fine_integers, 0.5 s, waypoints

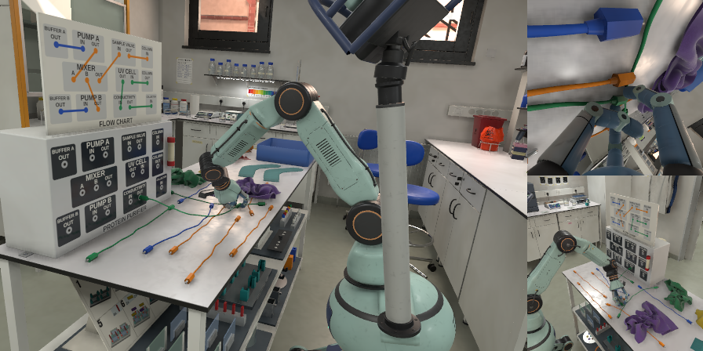R 431 -217 7, -13 -67 -73, -13 -72 68, 31, tips 0 28 103, 17 12 147, -18 11 147. Base. Camera 10 928 455, 27 -93 -25, -95 -29 8
43099,-21735,716,23826,-2203,-930,3089,0,2820,10276,1746,1186,14674,-1819,1054,14676,0,0,0

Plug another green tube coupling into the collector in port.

43044,-21808,548,23848,-2202,-971,574,0,2799,10247,-692,-405,13243,380,-272,13416,-1,-1,-1
